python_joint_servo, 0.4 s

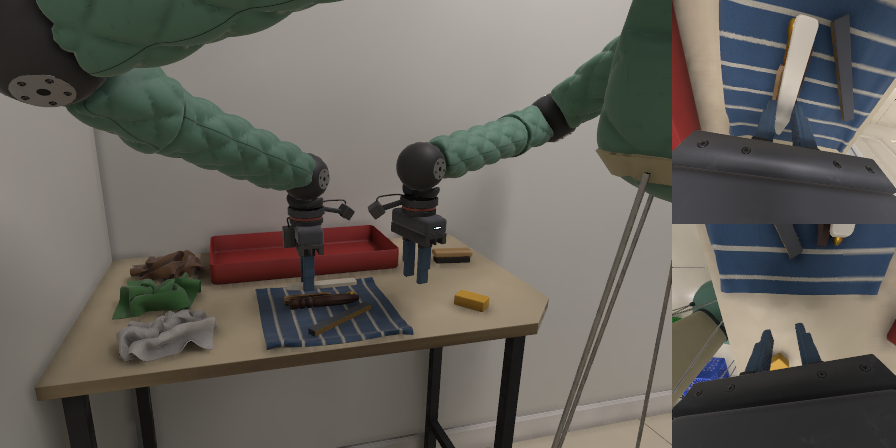R joints 58 28 -97 119 54 -85 17, 492 31 72, 0 0 -100, 97 -23 0, 32. L joints 69 46 -105 110 64 -68 -47, 635 186 52, 0 0 -100, -88 47 0, 21. Torso joints 865. Base. Camera -55 697 417, 73 -62 -28, -65 -76 0
right.servo_j([1.015, 0.494, -1.699, 2.074, 0.942, -1.480, 0.298])
right.gripper.move(0.032)
left.servo_j([1.212, 0.801, -1.827, 1.920, 1.123, -1.193, -0.821])
left.gripper.move(0.021)
torso.move(0.865)
base.move(0.000, 0.000, 0.000)

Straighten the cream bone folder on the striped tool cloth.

right.servo_j([1.015, 0.495, -1.699, 2.074, 0.942, -1.480, 0.298])
left.servo_j([1.206, 0.797, -1.828, 1.917, 1.117, -1.189, -0.815])
left.gripper.move(0.000)
base.move(0.000, 0.000, -0.001)
